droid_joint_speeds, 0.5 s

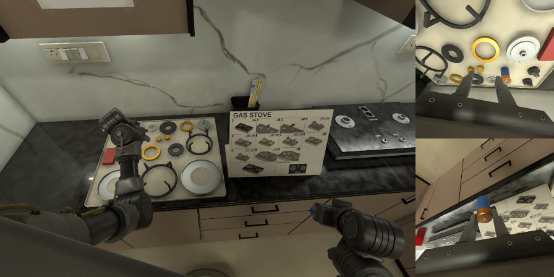R joints -8 5 -4 138 11 -96 -4, 420 -271 188, 56 0 -83, -1 100 0, 32. L joints 25 0 26 92 29 -91 -55, 586 436 132, 43 -1 -90, 0 100 -1, 47. Torso joints 938. Base. Camera 126 19 770, 63 16 -76, 25 -97 0

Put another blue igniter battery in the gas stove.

[0.00, 0.00, 0.00, 0.00, 0.01, 0.00, -0.01, 0.77, 0.55, 0.28, 0.26, -1.16, -0.26, 0.47, -0.01, 0.57, 0.000, 0.000, 0.000, 0.000]
